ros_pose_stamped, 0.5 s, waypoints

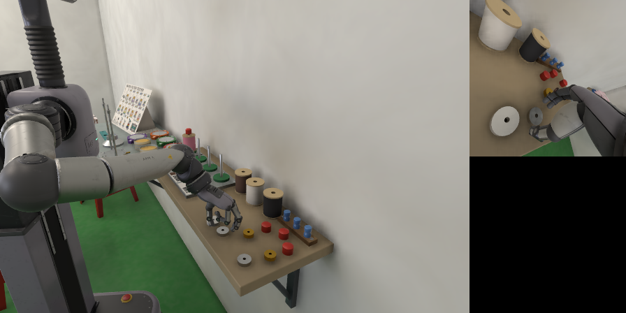R 503 -226 29, 0 0 -100, 94 -34 0, 45, tips 12 10 105, 20 68 106, 5 68 105, -8 34 56. Base. Camera 491 -835 462, 7 92 -38, 100 -7 -1
pose: {position: {x: 0.5028, y: -0.2263, z: 0.0288}, orientation: {x: -0.817, y: -0.576, z: 0.000, w: 0.000}}
gripper: {position: 0.0454}
thumb: {thumb_x: 0.0120, thumb_y: 0.0101, thumb_z: 0.1046}
index: {index_x: 0.0204, index_y: 0.0682, index_z: 0.1055}
middle: {middle_x: 0.0050, middle_y: 0.0679, middle_z: 0.1052}
ring: {ring_x: -0.0084, ring_y: 0.0339, ring_z: 0.0556}
base: {forward: 0.0000, left: 0.0000, turn_left: 0.000}

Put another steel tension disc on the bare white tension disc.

pose: {position: {x: 0.5028, y: -0.2263, z: 0.0108}, orientation: {x: -0.817, y: -0.577, z: 0.000, w: 0.000}}
gripper: {position: 0.0300}
thumb: {thumb_x: 0.0126, thumb_y: 0.0177, thumb_z: 0.1046}
index: {index_x: 0.0197, index_y: 0.0587, index_z: 0.1055}
middle: {middle_x: 0.0050, middle_y: 0.0594, middle_z: 0.1052}
ring: {ring_x: -0.0083, ring_y: 0.0333, ring_z: 0.0551}
base: {forward: 0.0000, left: -0.0003, turn_left: 0.000}
